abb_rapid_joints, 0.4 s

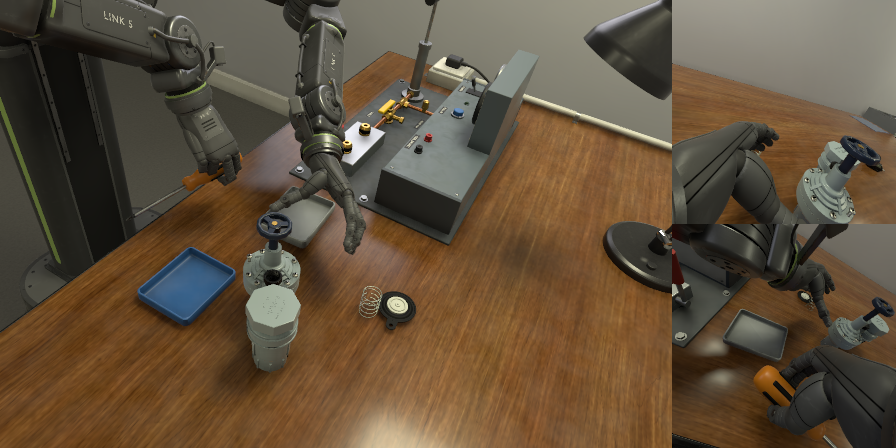R joints 110 36 -127 129 62 -60 118, 416 -88 89, -24 22 -95, 94 -21 -28, 18, tips 13 25 104, 19 55 105, 5 55 105, -8 35 47, -18 35 43. L joints 71 15 -94 73 27 -13 123, 615 -137 107, -2 -88 -47, -100 2 0, 81, tips 13 22 97, 18 -99 98, 3 -100 99, -11 -100 96, -24 -97 79. Torso joints 638. Camera 840 -581 566, -29 69 -67, 87 49 12
T_ROB_R: MoveAbsJ [109.8,35.8,-126.8,128.7,61.6,-59.9,118.0], vmax, fine, tool0;
T_ROB_R: g_MoveTo 18.0;
T_ROB_R: Set_thumb [12.6,24.7,103.7];
T_ROB_R: Set_index [19.4,55.3,104.9];
T_ROB_R: Set_middle [5.0,55.2,105.1];
T_ROB_R: Set_ring [-8.2,35.2,47.0];
T_ROB_R: Set_little [-18.2,34.7,43.1];
T_ROB_L: MoveAbsJ [71.1,14.6,-93.6,73.4,27.0,-13.3,122.9], vmax, fine, tool0;
T_ROB_L: g_MoveTo 80.6;
T_ROB_L: Set_thumb [12.6,21.5,97.3];
T_ROB_L: Set_index [17.6,-99.3,98.1];
T_ROB_L: Set_middle [3.3,-99.8,99.1];
T_ROB_L: Set_ring [-10.6,-100.2,95.9];
T_ROB_L: Set_little [-23.7,-97.0,78.9];
Set_torso [638.2];

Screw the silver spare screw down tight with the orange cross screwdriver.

T_ROB_R: MoveAbsJ [113.8,59.5,-123.2,131.2,63.1,-54.3,111.7], vmax, fine, tool0;
T_ROB_R: g_MoveTo 3.2;
T_ROB_R: Set_thumb [15.1,44.4,96.8];
T_ROB_R: Set_index [18.9,45.1,102.1];
T_ROB_R: Set_middle [4.9,43.5,100.6];
T_ROB_R: Set_ring [-8.2,35.4,46.6];
T_ROB_R: Set_little [-17.7,34.0,43.7];
T_ROB_L: MoveAbsJ [53.4,8.7,-74.7,71.5,8.6,-16.3,124.0], vmax, fine, tool0;
T_ROB_L: Set_thumb [12.6,20.1,97.3];
T_ROB_L: Set_index [17.6,-99.1,97.6];
T_ROB_L: Set_middle [3.3,-99.7,100.1];
T_ROB_L: Set_ring [-10.6,-100.2,96.0];
T_ROB_L: Set_little [-23.7,-96.9,79.0];
Set_torso [637.2];
